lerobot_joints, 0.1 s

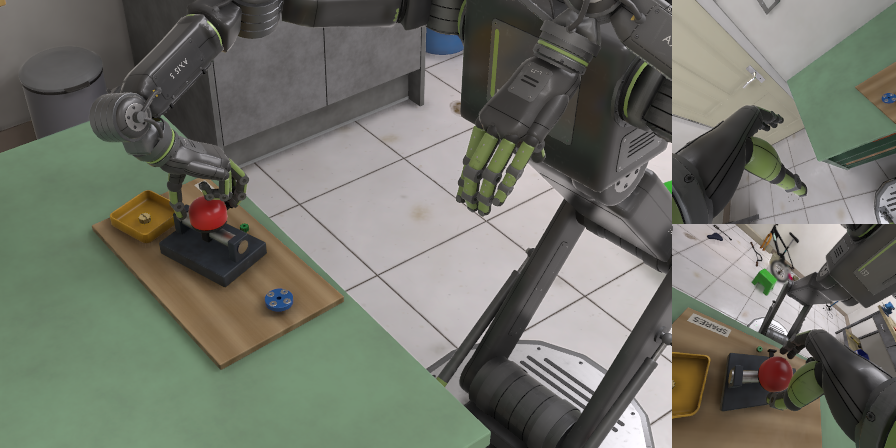R joints 99 31 -115 53 -51 110 35, 497 -279 933, 1 1 -100, -97 26 0, 66, tips 15 6 125, 24 87 126, 6 87 125, -10 41 66, -21 39 59. L joints 125 54 -76 122 95 -101 68, 378 189 1184, 0 0 -100, -100 0 0, 96, tips 15 12 123, 21 -106 124, 4 -106 125, -13 -107 122, -28 -104 102. Torso joints 382. Base. Camera 1082 762 1847, -48 -60 -63, -76 65 -3
{"right_j1.pos": 99.5, "right_j2.pos": 31.3, "right_j3.pos": -114.7, "right_j4.pos": 53.4, "right_j5.pos": -50.5, "right_j6.pos": 109.6, "right_j7.pos": 34.9, "right_grip.pos": 68, "right_thumb_x.pos": 14.8, "right_thumb_y.pos": 6.5, "right_thumb_z.pos": 124.5, "right_index_x.pos": 23.8, "right_index_y.pos": 87.0, "right_index_z.pos": 125.8, "right_middle_x.pos": 6.1, "right_middle_y.pos": 87.2, "right_middle_z.pos": 124.8, "right_ring_x.pos": -9.7, "right_ring_y.pos": 40.5, "right_ring_z.pos": 65.7, "right_little_x.pos": -21.5, "right_little_y.pos": 39.2, "right_little_z.pos": 59.3, "left_j1.pos": 124.8, "left_j2.pos": 53.8, "left_j3.pos": -76.4, "left_j4.pos": 121.7, "left_j5.pos": 94.9, "left_j6.pos": -100.6, "left_j7.pos": 68.2, "left_grip.pos": 100, "left_thumb_x.pos": 15.0, "left_thumb_y.pos": 12.0, "left_thumb_z.pos": 123.1, "left_index_x.pos": 21.1, "left_index_y.pos": -105.7, "left_index_z.pos": 124.2, "left_middle_x.pos": 4.0, "left_middle_y.pos": -106.2, "left_middle_z.pos": 125.3, "left_ring_x.pos": -12.5, "left_ring_y.pos": -106.9, "left_ring_z.pos": 121.5, "left_little_x.pos": -28.1, "left_little_y.pos": -104.4, "left_little_z.pos": 102.2, "t1.pos": 381.6, "forward.pos": 0.0, "left.pos": 0.0, "turn_left.pos": 0.0}

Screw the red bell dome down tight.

{"right_j1.pos": 100.8, "right_j2.pos": 28.0, "right_j3.pos": -115.9, "right_j4.pos": 58.5, "right_j5.pos": -62.2, "right_j6.pos": 113.3, "right_j7.pos": 13.9, "right_grip.pos": 69, "right_thumb_x.pos": 14.9, "right_thumb_y.pos": 6.6, "right_thumb_z.pos": 124.6, "right_index_x.pos": 23.8, "right_index_y.pos": 86.8, "right_index_z.pos": 125.8, "right_middle_x.pos": 6.1, "right_middle_y.pos": 87.3, "right_middle_z.pos": 124.8, "right_ring_x.pos": -9.7, "right_ring_y.pos": 40.5, "right_ring_z.pos": 65.9, "right_little_x.pos": -21.2, "right_little_y.pos": 39.2, "right_little_z.pos": 58.7, "left_j1.pos": 124.8, "left_j2.pos": 53.8, "left_j3.pos": -76.4, "left_j4.pos": 121.7, "left_j5.pos": 94.9, "left_j6.pos": -100.6, "left_j7.pos": 68.2, "left_grip.pos": 100, "left_thumb_x.pos": 15.1, "left_thumb_y.pos": 12.0, "left_thumb_z.pos": 123.1, "left_index_x.pos": 21.1, "left_index_y.pos": -105.7, "left_index_z.pos": 124.2, "left_middle_x.pos": 4.0, "left_middle_y.pos": -106.2, "left_middle_z.pos": 125.3, "left_ring_x.pos": -12.5, "left_ring_y.pos": -106.9, "left_ring_z.pos": 121.5, "left_little_x.pos": -28.1, "left_little_y.pos": -104.4, "left_little_z.pos": 102.2, "t1.pos": 381.8, "forward.pos": 0.1, "left.pos": -0.1, "turn_left.pos": 0.0}
